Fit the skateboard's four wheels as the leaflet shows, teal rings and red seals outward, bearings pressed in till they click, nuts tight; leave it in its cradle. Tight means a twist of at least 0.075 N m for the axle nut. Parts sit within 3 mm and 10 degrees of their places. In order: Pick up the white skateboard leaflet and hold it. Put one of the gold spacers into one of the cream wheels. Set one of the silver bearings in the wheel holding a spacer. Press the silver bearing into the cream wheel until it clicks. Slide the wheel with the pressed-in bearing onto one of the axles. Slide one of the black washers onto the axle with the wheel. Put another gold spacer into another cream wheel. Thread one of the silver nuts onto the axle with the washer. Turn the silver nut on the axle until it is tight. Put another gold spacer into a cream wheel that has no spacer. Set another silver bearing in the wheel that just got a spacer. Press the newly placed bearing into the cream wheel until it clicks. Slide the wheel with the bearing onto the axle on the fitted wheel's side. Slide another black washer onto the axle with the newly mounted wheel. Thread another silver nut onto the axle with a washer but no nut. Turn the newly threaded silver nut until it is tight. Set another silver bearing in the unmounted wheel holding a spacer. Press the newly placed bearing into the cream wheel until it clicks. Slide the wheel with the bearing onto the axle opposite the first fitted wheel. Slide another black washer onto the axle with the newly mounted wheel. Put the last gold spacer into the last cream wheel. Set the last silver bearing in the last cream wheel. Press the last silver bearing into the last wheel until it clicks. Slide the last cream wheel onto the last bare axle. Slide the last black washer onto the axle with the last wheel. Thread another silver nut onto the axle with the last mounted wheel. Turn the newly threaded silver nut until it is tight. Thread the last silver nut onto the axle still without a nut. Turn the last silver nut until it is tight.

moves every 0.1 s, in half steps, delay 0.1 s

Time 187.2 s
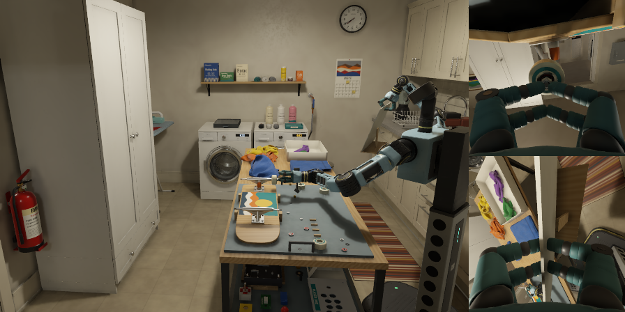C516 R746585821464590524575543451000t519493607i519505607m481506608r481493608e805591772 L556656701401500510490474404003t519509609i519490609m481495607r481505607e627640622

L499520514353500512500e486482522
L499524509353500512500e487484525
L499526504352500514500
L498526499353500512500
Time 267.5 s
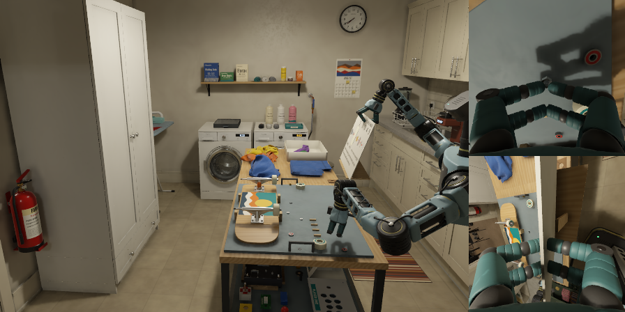C516 R669585702457590508588543482000t519493607i519506608m481506607r481493608e743591679 L600678572489599512455506411003t519509609i519490610m481494608r481506608e623636491

L483486473519478514500
L483486473519478514500
L483488473519478514500
L483488473519476514500t500495497i500510492
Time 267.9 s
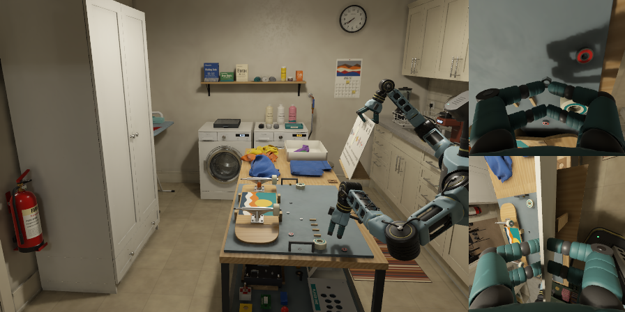C516 R669585702457590508588543482000t519493607i519506608m481506607r481493608e743591679 L597676568479596521466513407003t519509609i519490610m481494608r481506608e625635482

L483488473518478516500
L483486473520478517500
L483486473520478517500
L483486473519478514500
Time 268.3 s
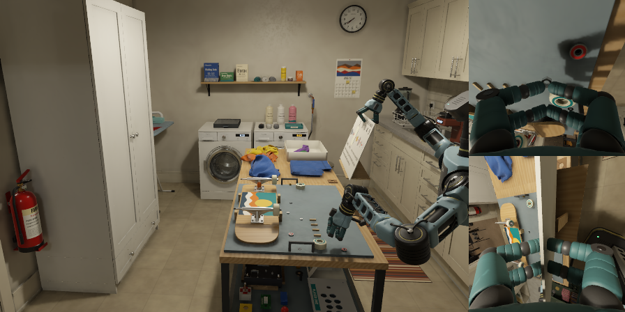C516 R669585702457590508588543482000t519493607i519506608m481506607r481493608e743591679 L593674565468591527477521405003t519509609i519490610m481494608r481506608e629633474

L482486474519476514500
L482488474519478514500
L482488474521478515500
L483488473521478515500
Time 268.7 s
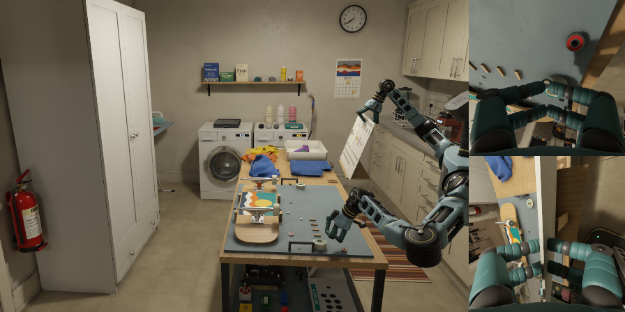C516 R669585702457590508588543482000t519493607i519506608m481506607r481493608e742591679 L590672561459585532486529405003t519509609i519490610m481494608r481506608e631631469

L484488474519478514500
L484488474518476516500
L483486476518476516500
L483488476518478516500
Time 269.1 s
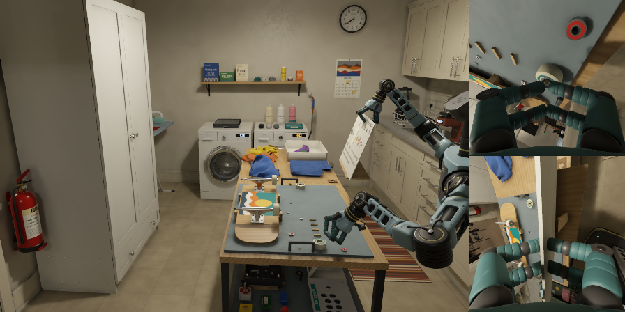C516 R669585702457590508588543482000t519493607i519506608m481506607r481493608e742591679 L587670557446577535497539408003t519509609i519490609m481494608r481506608e636628463

L483488476521478515500
L483488476521478515500
L482486474521478515500
L482488474519478514500
